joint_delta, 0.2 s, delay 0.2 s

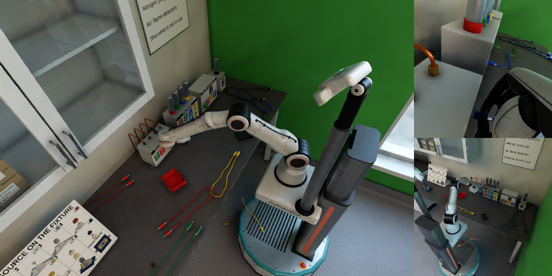R joints -21 47 75 -69 81 121, 767 90 890, 33 -4 -94, -9 -100 1, 0, tips 22 53 155, 26 80 156, 9 64 88, -14 61 79, -32 60 72. Torso joints 508. Base. Camera -9 833 2049, 39 -55 -73, -86 -51 -7

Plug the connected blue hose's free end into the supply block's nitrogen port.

R500495507500498502501t509534478i507469478m500500499r500501500l501500500
